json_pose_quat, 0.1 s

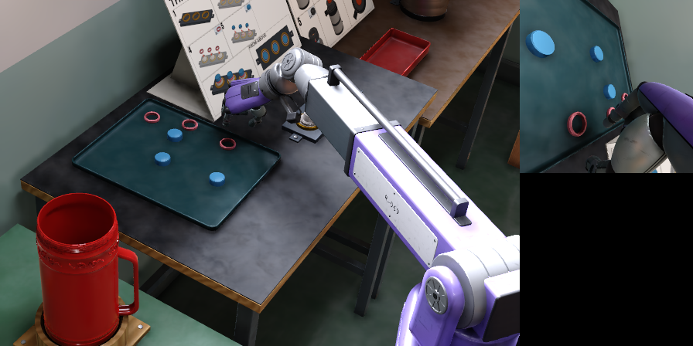R 564 -539 63, 11 -40 -91, 94 35 -3, 22, tips 15 19 122, 15 76 123, 7 36 85, -9 31 78, -18 32 70. Base. Camera 246 951 1200, 13 -76 -64, -96 -25 10
{"arm": {"position": [0.564, -0.539, 0.063], "rotation": [0.164, 0.556, 0.804, -0.134], "gripper": 0.022, "thumb": [0.015, 0.019, 0.122], "index": [0.015, 0.076, 0.123], "middle": [0.007, 0.036, 0.085], "ring": [-0.009, 0.031, 0.078], "little": [-0.018, 0.032, 0.070]}, "base": [0.000, 0.000, 0.000]}

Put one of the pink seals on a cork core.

{"arm": {"position": [0.581, -0.524, 0.046], "rotation": [0.166, 0.549, 0.809, -0.132], "gripper": 0.023, "middle": [0.007, 0.037, 0.086], "little": [-0.018, 0.033, 0.070]}}
